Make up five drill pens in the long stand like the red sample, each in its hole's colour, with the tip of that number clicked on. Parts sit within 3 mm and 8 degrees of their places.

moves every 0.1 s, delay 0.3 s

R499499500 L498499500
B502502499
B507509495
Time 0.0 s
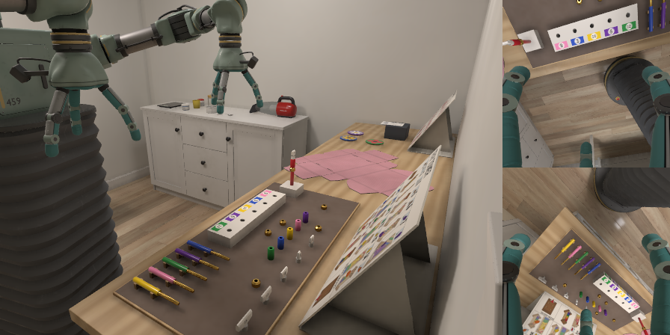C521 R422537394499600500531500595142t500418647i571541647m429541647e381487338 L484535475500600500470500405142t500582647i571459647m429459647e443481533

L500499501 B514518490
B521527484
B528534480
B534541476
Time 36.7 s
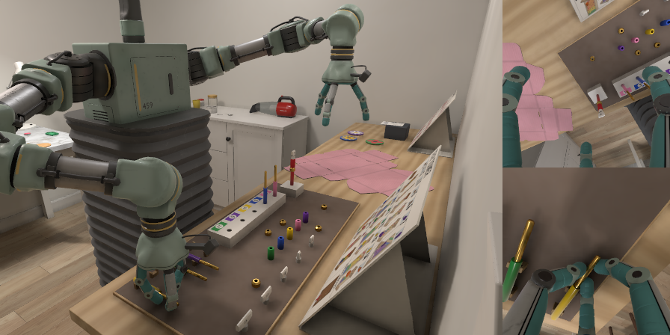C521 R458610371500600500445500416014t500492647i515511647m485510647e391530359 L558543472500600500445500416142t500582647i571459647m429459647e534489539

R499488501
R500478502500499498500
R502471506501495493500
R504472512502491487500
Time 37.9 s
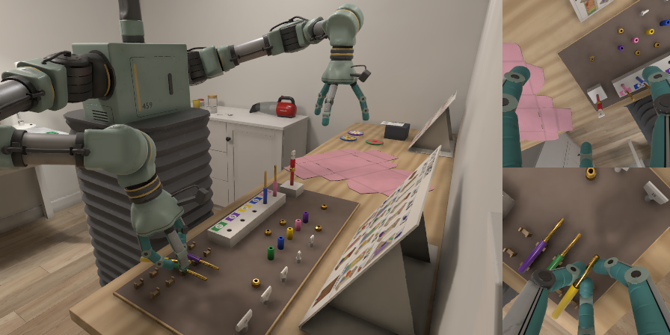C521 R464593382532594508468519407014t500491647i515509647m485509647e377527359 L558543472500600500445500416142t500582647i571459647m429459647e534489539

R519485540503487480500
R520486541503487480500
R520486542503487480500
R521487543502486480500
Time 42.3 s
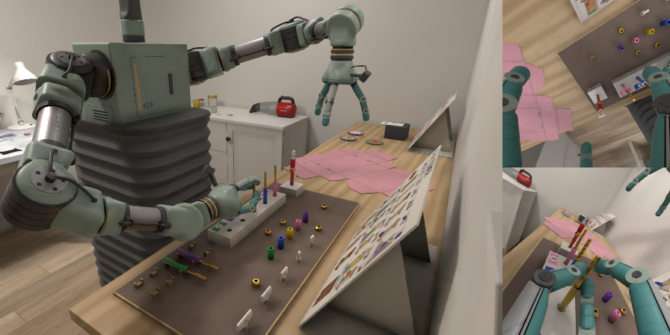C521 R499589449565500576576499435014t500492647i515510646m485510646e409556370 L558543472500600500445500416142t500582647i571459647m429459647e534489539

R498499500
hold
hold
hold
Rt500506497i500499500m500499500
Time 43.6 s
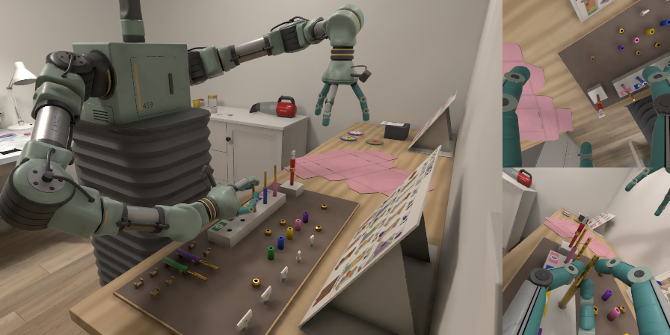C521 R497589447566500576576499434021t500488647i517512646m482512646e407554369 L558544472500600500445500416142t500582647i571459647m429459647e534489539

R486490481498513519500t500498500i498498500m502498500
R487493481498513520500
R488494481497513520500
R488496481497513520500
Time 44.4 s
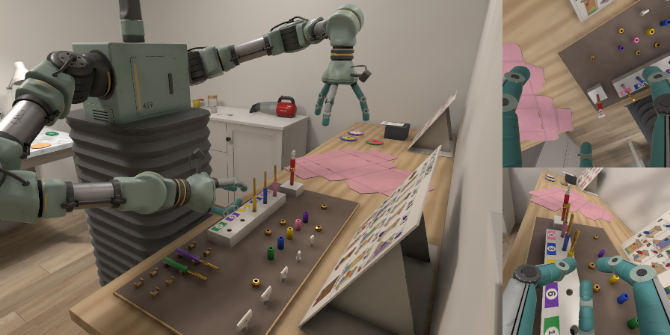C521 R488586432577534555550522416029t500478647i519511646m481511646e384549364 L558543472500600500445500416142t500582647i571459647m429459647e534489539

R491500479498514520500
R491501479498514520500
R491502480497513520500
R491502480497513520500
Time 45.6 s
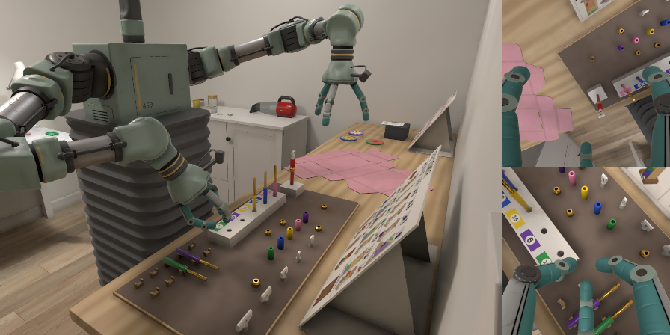C521 R478591407547587515482525405029t500478647i519511646m481511646e391538361 L558543472500600500445500416142t500582647i571459647m429459647e534489539

R494510482497514521500
R494512483497513521500
R495514484497513520500
R496516487497513519500
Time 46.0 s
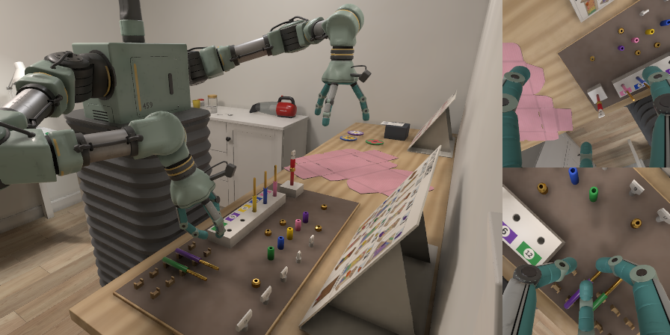C521 R476594401528596507464517408029t500478647i519511646m481511646e399534361 L558543472500600500445500416142t500582647i571459647m429459647e534489539

R497517491497512518500
R498512496498508513500
hold
R499500500
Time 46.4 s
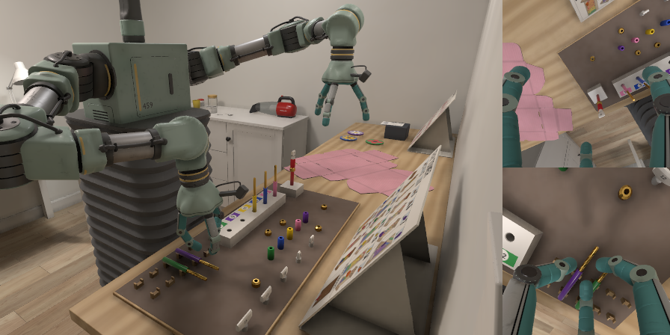C521 R474601396503600501446502416029t500478647i519511646m481511646e409533362 L558543472500600500445500416142t500582647i571459647m429459647e534489539

hold
hold
R500509500
R500519501
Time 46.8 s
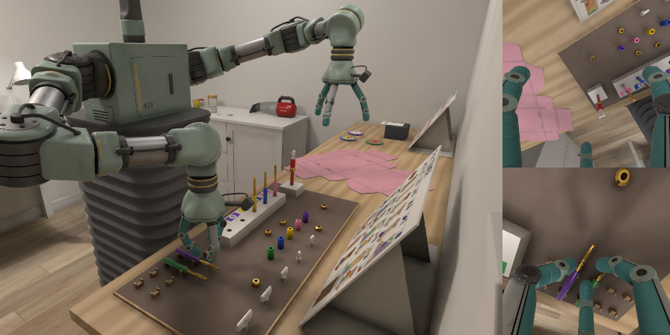C521 R474601396500600500444500417029t500478647i519511646m481511646e412533363 L558543472500600500445500416142t500582647i571459647m429459647e534489539

R500524501
R499520501
R499512501
R499506501
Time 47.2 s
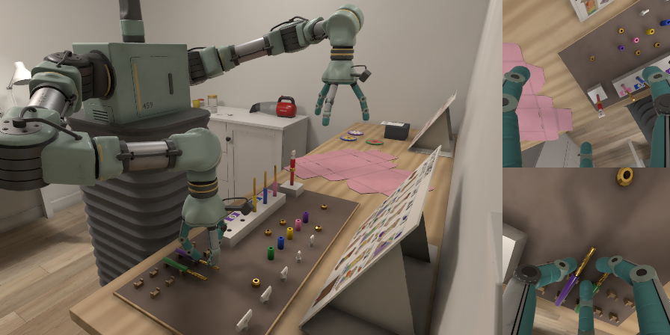C521 R474607396500600500445500417029t500478647i519511646m481511646e412536364 L558543472500600500445500416142t500582647i571459647m429459647e534489539

R500501501500500499500
hold
hold
R499499500
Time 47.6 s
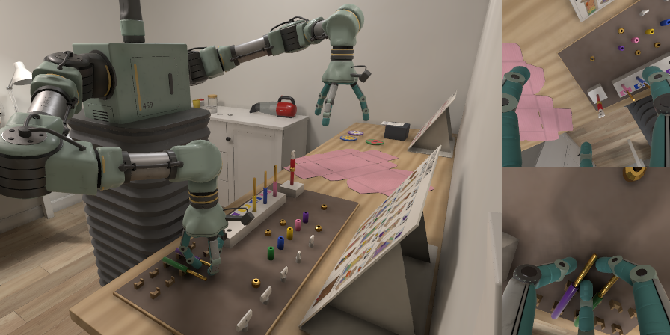C521 R474610396500600500445500417029t500478647i519511646m481511646e412538364 L558543472500600500445500416142t500582647i571459647m429459647e534489539

hold
Rt500504501i497498500m504498500
Rt500506500
Rt500506500i496498500m504498500
Rt500508499
Rt500508498
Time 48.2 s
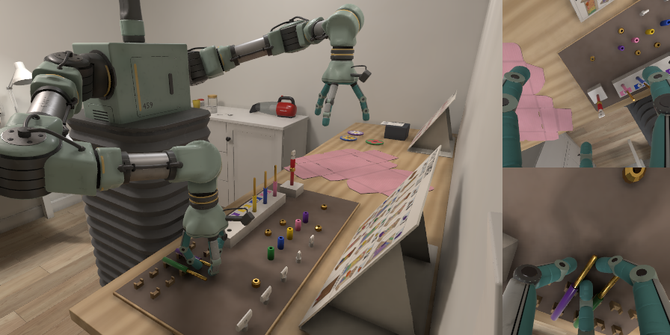C521 R474610396500600500445500417026t500480647i518511646m482510647e412538364 L558543472500600500445500416142t500582647i571459647m429459647e534489539

Rt500508498
Rt500509497
Rt500507498i500498500m500498500
Rt500507499i500496501
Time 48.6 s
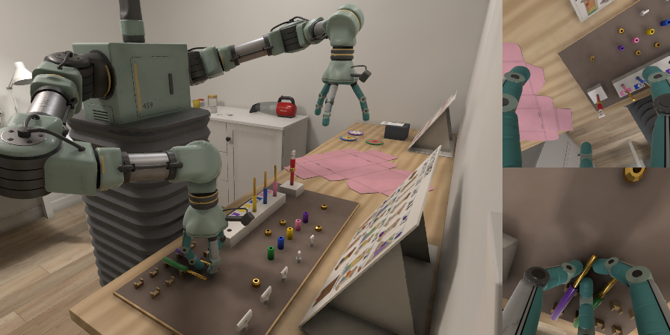C521 R474610396500600500445500417016t500488646i515510646m485509647e412538364 L558543472500600500445500416142t500582647i571459647m429459647e534489539

Rt500507499i499495501m500496500
Rt500509497i499493500m501495499
Ri498492498m501494498
Ri499492497m502494498
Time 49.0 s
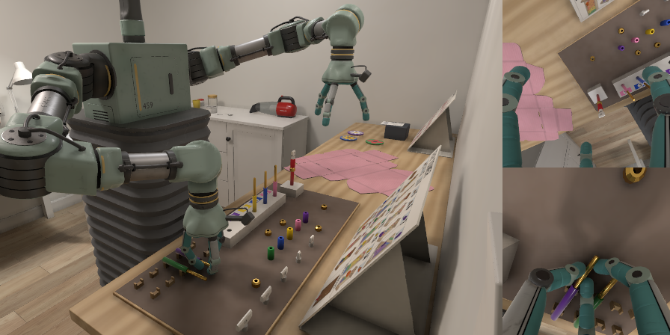C521 R474610396500600500445500417015t500491647i515510647m485510647e412538364 L558543472500600500445500416142t500582647i571459647m429459647e534489539

hold
R499497501
R499488501
R499478501500500499500
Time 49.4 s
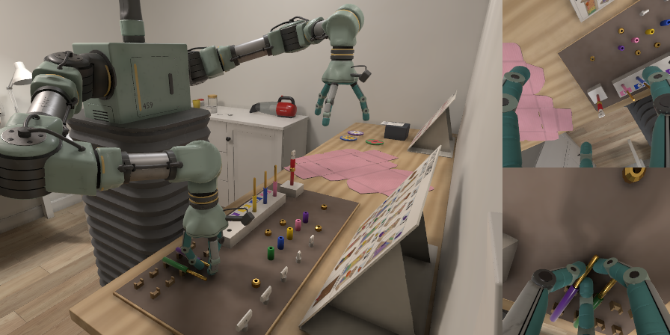C521 R474610396500600500445500417014t500491648i515509648m485509647e412538364 L558543472500600500445500416142t500582647i571459647m429459647e534489539

R500472503501496493500
R500472506501492487500
R501474510502488482500
R501474512502487481500
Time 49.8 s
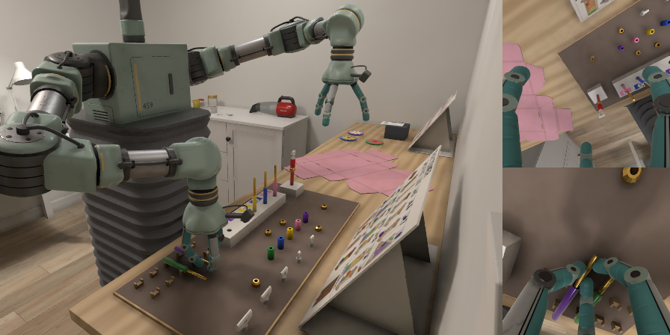C521 R474606396501600500445501417014t500491648i515509647m485509647e411535363 L558543472500600500445500416142t500582647i571459647m429459647e534489539

R502475513502487480500
R503476515502487480500
R505478517502487480500
R505479518502487480500
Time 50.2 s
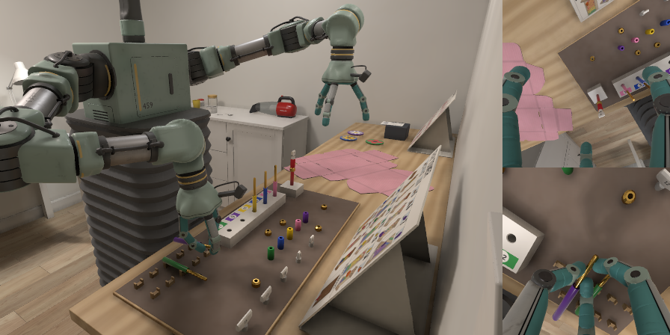C521 R475597399521598504458513410014t500491648i515509647m485509647e401534361 L558543472500600500445500416142t500582647i571459647m429459647e534489539

R506481519502488480500
R506483520502488480500
R506485521502487480500
R506486521502487480500
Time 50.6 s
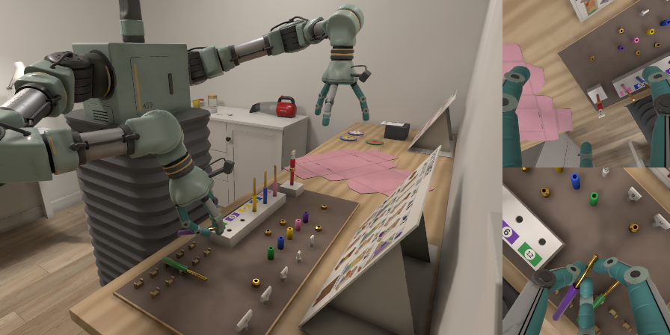C521 R478589405545589512479524405014t500491648i515509647m485509647e392535360 L558543472500600500445500416142t500582647i571459647m429459647e534489539

R507486522502487480500
R507487522502487480500
R508488523502487480500
R508489522502487480500
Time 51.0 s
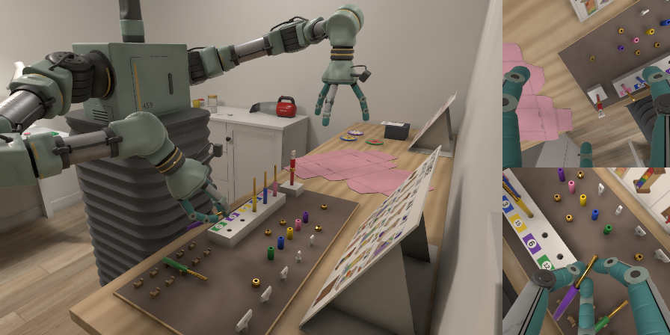C521 R481584411560577521497528404014t500491648i515509647m485509647e386539361 L558543472500600500445500416142t500582647i571459647m429459647e534489539

R508489522502487480500
R507489521502488480500
R507490521502488480500
R507492521502487480500
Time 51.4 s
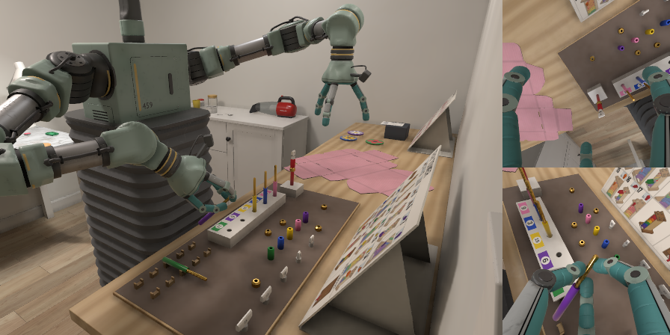C521 R484580419572561533519529406014t500491648i515509647m485509647e382543362 L558543472500600500445500416142t500582647i571459647m429459647e534489539

R508494520502487480500
R507497519502487480500
R507499518502487480500
R506500516502487480500
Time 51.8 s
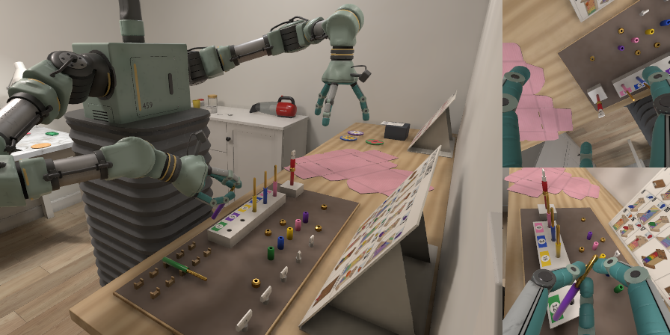C521 R487577427578542546539524411014t500491648i515509647m485509647e381547364 L558543472500600500445500416142t500582647i571459647m429459647e534489539

R506501514502488480500
R505502512502488480500e530491497
R504503512502487480500e530498500
R502504510502487482500e528502502
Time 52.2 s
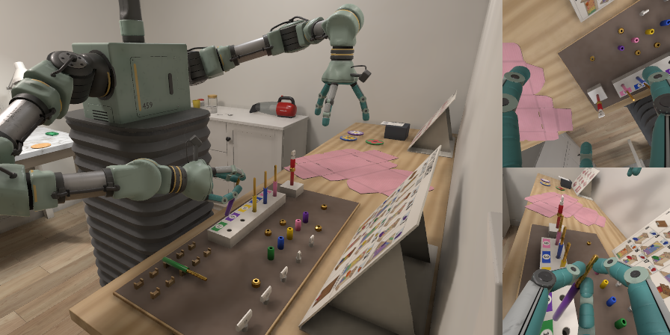C521 R490576433578522559557515419014t500491648i515509647m485509647e386545363 L558543472500600500445500416142t500582647i571459647m429459647e534489539

R501503507501491487500e521502502
hold
hold
R499498502
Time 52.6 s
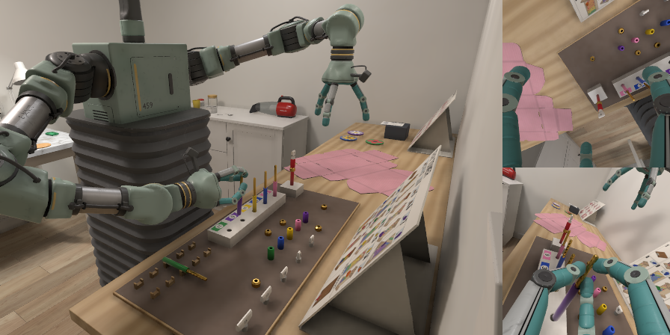C521 R491578436571503570570502429014t500491648i515509647m485509647e395545363 L558543472500600500445500416142t500582647i571459647m429459647e534489539

hold
R499499501501500500500
R499505501502500499500
R498511500503500498500
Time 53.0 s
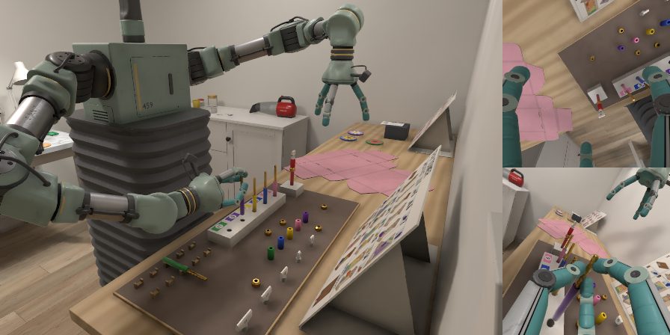C521 R491578437570500572572500430014t500491648i515509647m485509647e396545363 L558543472500600500445500416142t500582647i571459647m429459647e534489539

R498513501503500498500
R498510500
R499507501
R499508501
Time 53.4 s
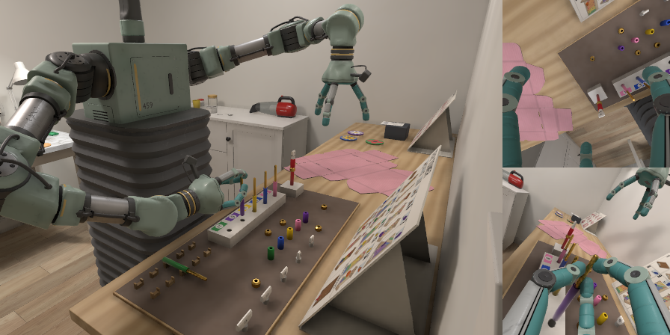C521 R491580437570498572572501430014t500491648i515509647m485509647e396548364 L558543472500600500445500416142t500582647i571459647m429459647e534489539

R499509501
R499510501
R500511501i499500499m500499500
R500511501m500498500
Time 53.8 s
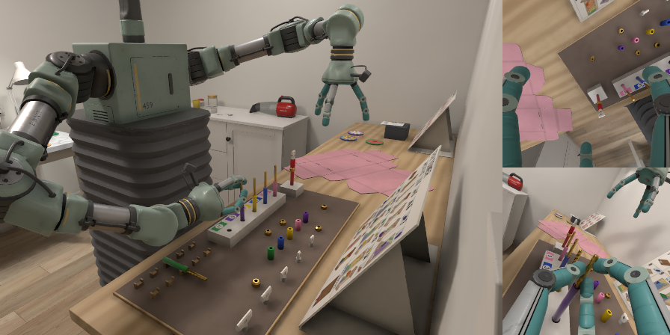C521 R491584437570496572572501430014t500491648i515509647m485509647e397550365 L558543472500600500445500416142t500582647i571459647m429459647e534489539

R499508501m499497499
R499505501i499496498m499494498
R499502501i499493498m500492498
Ri499492498m501492498
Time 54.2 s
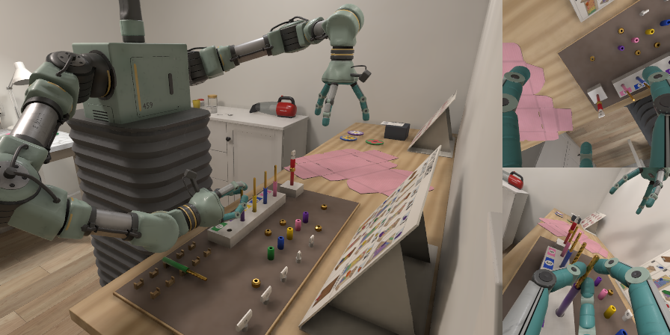C521 R491588437570496572572501430014t500492647i515512647m485511647e397552366 L558543472500600500445500416142t500582647i571459647m429459647e534489539

hold
hold
Rt500504498i500499500m500499500
Rt500501500i500501500m500501500
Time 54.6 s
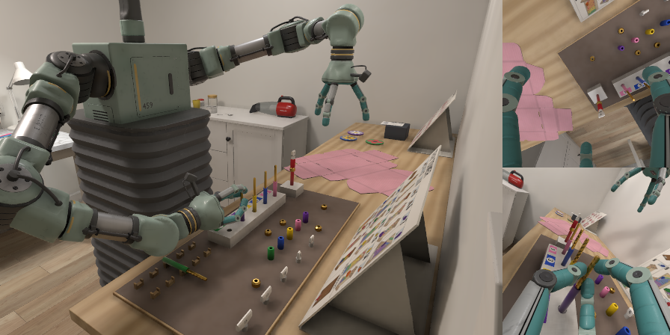C521 R491589437570496572572501430014t500492647i515510647m485511646e398553366 L558543472500600500445500416142t500582647i571459647m429459647e534489539

Rt500499500i501501500m498501500
R498498499t500497500i503501500m497501500
R492498493t500496500i504501500m496501500
R485496486500501501500t500488499i507503500m492503500
R481494482499504506500t500488499i505502500m494502500
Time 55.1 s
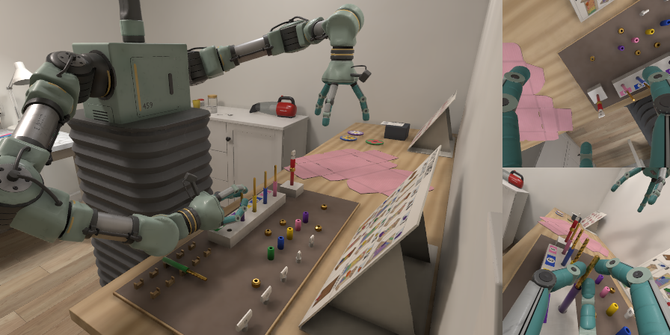C521 R491589437570496572572501430017t500491648i516512647m484512647e398553366 L558543472500600500445500416142t500582647i571459647m429459647e534489539

R481491481499508512500t500491499i502500500m498500500
R484490482498511517500t500497500i498498500m502498500
R487491483498512520500i497497500m503497500
R489493483498512520500
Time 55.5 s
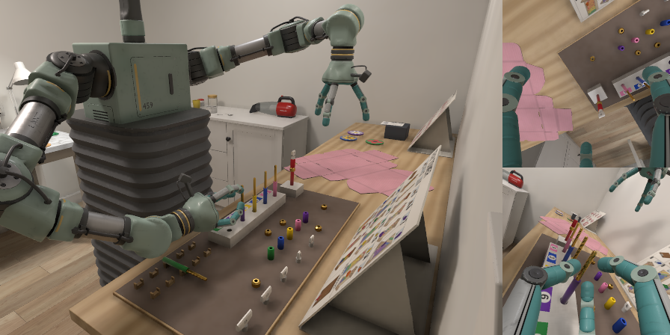C521 R487588432572499570570503428033t500479647i522514647m478514647e390548364 L558544472500600500445500416142t500582647i571459647m429459647e534489539

R490494482498512520500
R490496482498512520500
R490497482498513521500
R490498482498513521500
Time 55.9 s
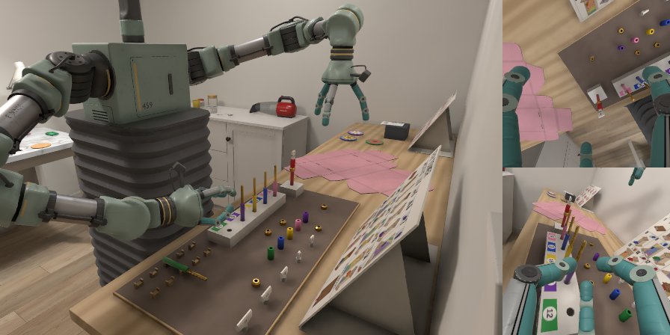C521 R482586425579518559556516419029t500478647i519511647m480512647e379541362 L558543472500600500445500416142t500582647i571459647m429459647e534489539

R490499482498513521500
R491499482497512520500
R492500482497512520500
R492501481497513520500
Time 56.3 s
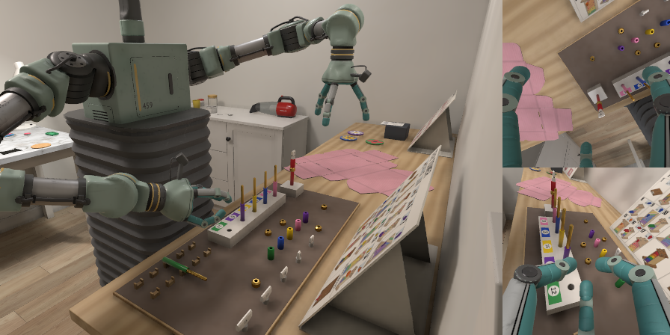C521 R479586418580539546538526411028t500478647i519511647m481511647e370541363 L558543472500600500445500416142t500582647i571459647m429459647e534489539

R493502481498513521500
R493502481498513521500
R493502481498513521500
R493503481498513521500e520489494
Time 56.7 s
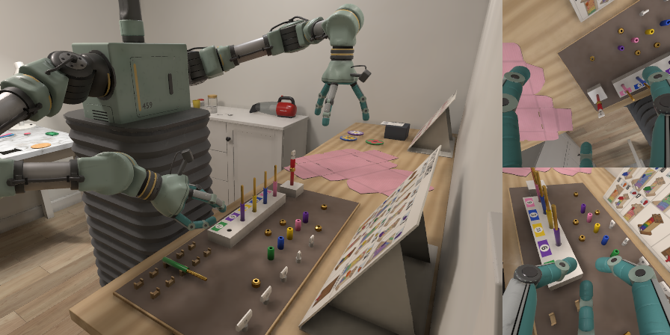C521 R476587411574559533518530406028t500478647i519511647m481511647e370539362 L558543472500600500445500416142t500582647i571459647m429459647e534489538

R494504482498513521500e523490494
R495505482498512521500e526489494
R495506482497512520500e528492496
R494507482497512520500
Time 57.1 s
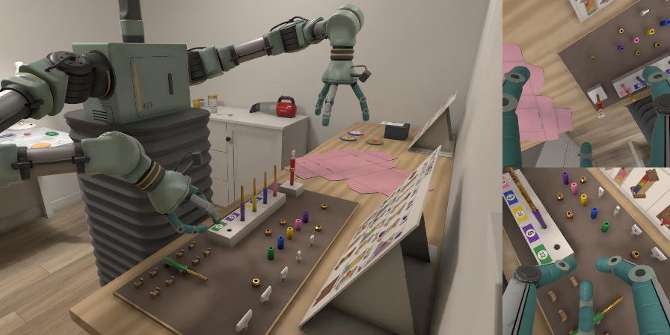C521 R474589403561577521495530405028t500478647i519511647m481511647e376535361 L558543472500600500445500416142t500582647i571459647m429459647e534489539

R494508482497513520500
R495509483498513521500
R496510483498513521500
R496512485498513521500
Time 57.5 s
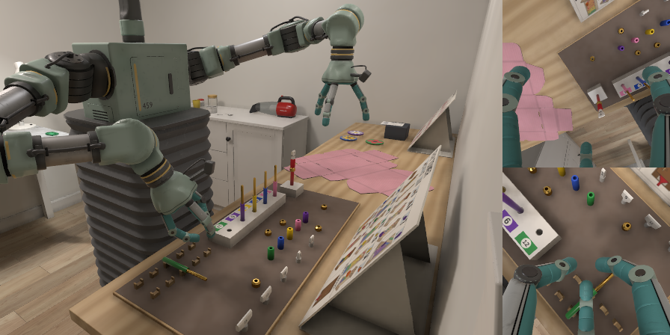C521 R471592396543590511475523406028t500478647i519511647m481511647e384532359 L558543472500600500445500416142t500582647i571459647m429459647e534489539

R497514486497512520500
R498516489497512520500
R499516492497511518500
R499511496498508513500
